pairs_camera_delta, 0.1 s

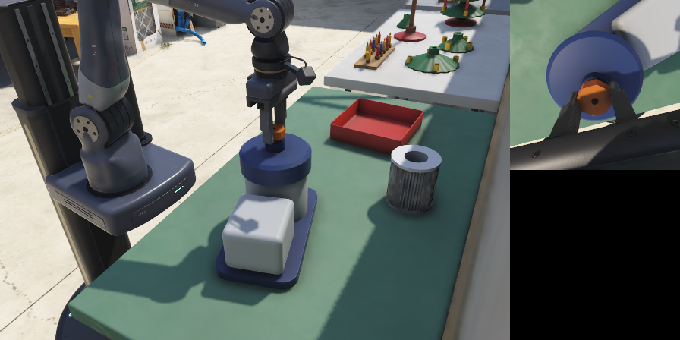R 38 -75 836, 6 83 55, -53 49 -69, 38. Camera 605, -6 -83 -55

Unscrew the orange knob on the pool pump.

position x=+1 y=+0 z=-1 rotation rx=+0.2 ry=+0.6 rz=-0.1 grip=+12
